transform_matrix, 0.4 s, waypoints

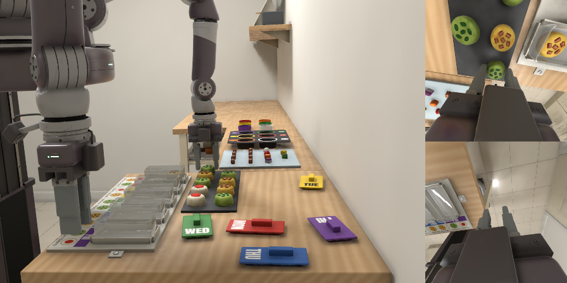R 225 -368 109, 0 0 -100, 0 -100 0, 28. L 351 265 35, 1 1 -100, -100 0 -1, 43. Base. Camera 487 -948 330, -9 98 -18, 100 9 -4
right matrix: 1.000 0.003 -0.004 0.225 0.003 -1.000 0.003 -0.368 -0.004 -0.003 -1.000 0.109; gripper: 0.028
left matrix: 0.000 -1.000 0.007 0.351 -1.000 0.000 0.005 0.265 -0.005 -0.007 -1.000 0.035; gripper: 0.043
base: 0.000 0.000 0.000

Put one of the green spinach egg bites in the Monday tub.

right matrix: 1.000 0.003 -0.004 0.225 0.003 -1.000 0.004 -0.368 -0.004 -0.004 -1.000 0.109
left matrix: 0.000 -1.000 0.006 0.352 -1.000 0.000 0.006 0.265 -0.006 -0.006 -1.000 0.034; gripper: 0.037
